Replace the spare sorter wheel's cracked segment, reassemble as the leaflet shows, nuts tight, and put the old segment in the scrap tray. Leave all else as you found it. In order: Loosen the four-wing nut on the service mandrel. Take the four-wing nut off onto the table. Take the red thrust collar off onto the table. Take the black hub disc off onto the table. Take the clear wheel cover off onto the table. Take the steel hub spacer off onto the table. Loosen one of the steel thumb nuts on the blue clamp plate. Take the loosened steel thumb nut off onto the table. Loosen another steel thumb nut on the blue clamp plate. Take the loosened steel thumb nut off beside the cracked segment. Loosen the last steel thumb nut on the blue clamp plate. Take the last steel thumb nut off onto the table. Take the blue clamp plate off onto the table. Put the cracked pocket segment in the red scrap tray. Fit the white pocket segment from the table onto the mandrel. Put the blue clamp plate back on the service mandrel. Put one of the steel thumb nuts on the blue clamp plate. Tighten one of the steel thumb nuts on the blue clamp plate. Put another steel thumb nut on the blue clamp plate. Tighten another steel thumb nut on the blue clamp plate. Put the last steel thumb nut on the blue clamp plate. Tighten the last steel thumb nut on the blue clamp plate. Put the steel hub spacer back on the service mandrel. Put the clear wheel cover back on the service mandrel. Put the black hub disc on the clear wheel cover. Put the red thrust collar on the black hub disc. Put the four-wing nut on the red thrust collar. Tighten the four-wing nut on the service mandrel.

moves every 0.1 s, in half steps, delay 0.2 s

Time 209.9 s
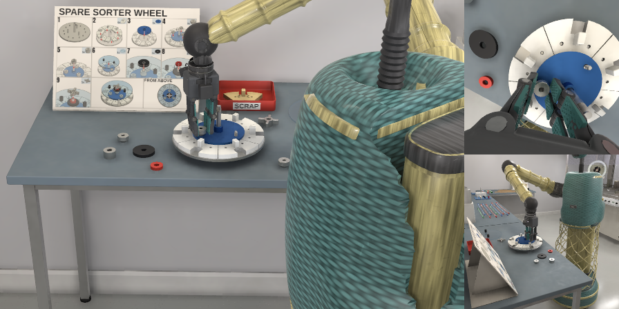C528 R482720696500600500597500523026e589610699

R500500500500608498500e478462478
R500500498502608498500
R500500498502610498500e474460472
R500500498500612498500
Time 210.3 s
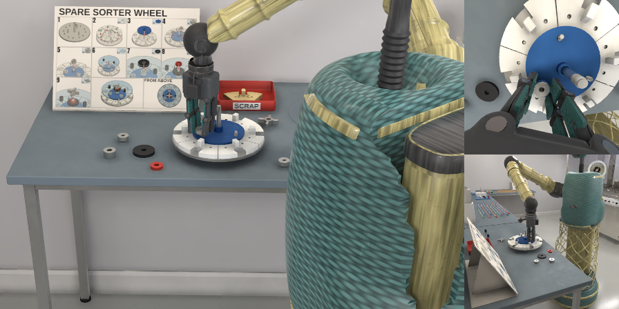C528 R482720696500600500584500446026e585602695

R500500500500612498500
R500500500500612498500e463454463
R500500498502614498500
R500500498502616498500e456454454
